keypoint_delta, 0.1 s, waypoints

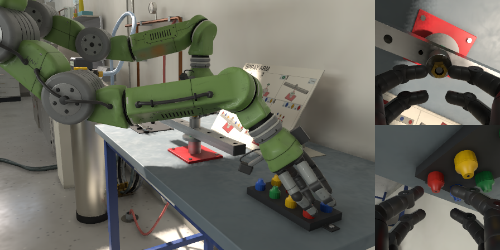R 248 274 566, 62 77 -18, 28 0 96, 35, tips 18 -25 146, 18 25 146, -18 26 147, -18 -26 147. L 38 210 992, 0 100 0, -78 0 62, 22, tips 18 20 131, 18 -19 130, -18 -19 130, -18 18 130. Base. Camera 328, 0 23 97, 100 -1 0

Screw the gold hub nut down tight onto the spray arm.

R501500500t500500501i500500500m500500500r500500500 L496501502497499489500500513t500500500i500500500m500501500r500500500 B500500500
